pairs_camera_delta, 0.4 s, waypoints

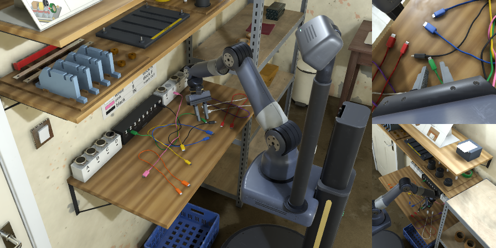R 79 -31 1945, 21 96 19, -91 26 -33, 32. Base. Camera 2085, -1 -80 -60

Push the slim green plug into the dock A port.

position x=+0 y=+2 z=+2 rotation rx=+0.0 ry=+0.4 rz=+0.3 grip=-32 | base forward=+0 left=+0 turn_left=+0.0
